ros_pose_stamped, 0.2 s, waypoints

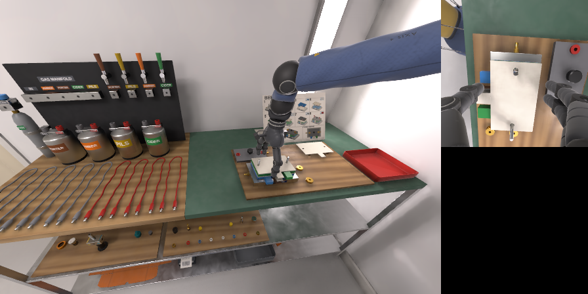R 677 3 99, 0 0 -100, 88 47 0, 122, tips 0 -73 177, 15 72 178, -15 71 178. Base. Camera 138 27 540, 76 28 -59, 35 -94 0
pose: {position: {x: 0.6769, y: 0.0026, z: 0.0987}, orientation: {x: -0.516, y: -0.856, z: -0.001, w: 0.002}}
gripper: {position: 0.1216}
thumb: {thumb_x: 0.0000, thumb_y: -0.0727, thumb_z: 0.1765}
index: {index_x: 0.0152, index_y: 0.0715, index_z: 0.1780}
middle: {middle_x: -0.0152, middle_y: 0.0713, middle_z: 0.1777}
base: {forward: 0.0000, left: 0.0000, turn_left: 0.000}

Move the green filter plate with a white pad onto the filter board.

pose: {position: {x: 0.6777, y: 0.0027, z: 0.0844}, orientation: {x: -0.516, y: -0.857, z: -0.002, w: 0.002}}
gripper: {position: 0.1113}
thumb: {thumb_x: 0.0000, thumb_y: -0.0677, thumb_z: 0.1765}
index: {index_x: 0.0152, index_y: 0.0665, index_z: 0.1780}
middle: {middle_x: -0.0152, middle_y: 0.0653, middle_z: 0.1777}
